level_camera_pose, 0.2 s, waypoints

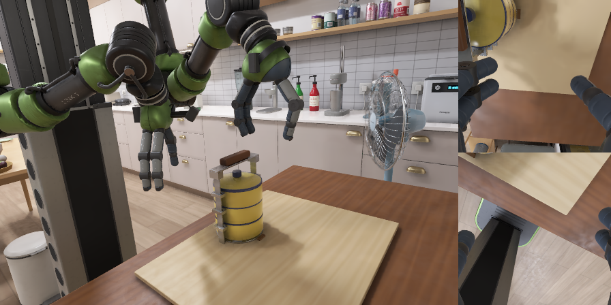R -144 180 544, 0 100 0, -10 0 -99, 121, tips 0 -69 145, 12 68 147, -12 68 147. L 63 100 509, -2 100 0, 76 2 -65, 71, tips 0 45 145, 12 -43 146, -12 -43 147. Base. Camera 383, -2 27 96, 100 6 0
R464545386500600500490500401121t500500500i500500500m500500500 L516525377498600500576502435071t500500500i500500500m500500500 B500500500

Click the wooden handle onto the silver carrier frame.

Ri500500499m500500499 L516525377498600500576501435071
